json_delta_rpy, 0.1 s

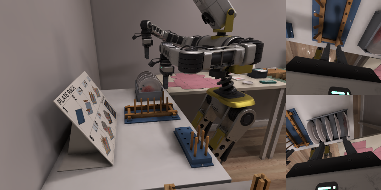R 381 -330 282, 0 0 -100, -9 -100 0, 58. L 343 -12 156, 0 0 -100, -8 -100 0, 21. Base. Camera 627 855 447, -16 -92 -35, -98 19 -3

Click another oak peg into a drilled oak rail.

{"left": {"position": {"x": -1.2, "y": 23.0, "z": 0.1}}}
